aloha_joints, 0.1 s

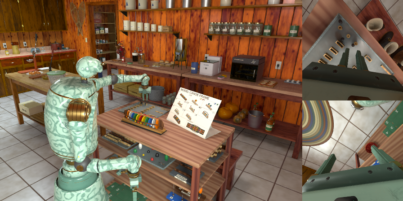R joints 6 -2 11 107 136 124 125, 372 -295 617, 0 0 -100, 0 100 0, 110. L joints 97 63 -89 56 -130 99 38, 557 600 880, 5 16 -99, 96 -27 0, 22. Torso joints 241. Base. Camera 307 -1350 1569, 15 93 -34, 99 -15 0
[1.698, 1.094, -1.547, 0.985, -2.266, 1.735, 0.670, 0.20, 0.098, -0.028, 0.195, 1.860, 2.380, 2.166, 2.188, 1.00, 0.241, 0.000, 0.000, 0.000]

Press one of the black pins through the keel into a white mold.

[1.677, 1.062, -1.541, 0.893, -2.253, 1.700, 0.639, 0.20, 0.099, -0.028, 0.195, 1.859, 2.380, 2.166, 2.188, 1.00, 0.241, 0.000, 0.000, 0.000]
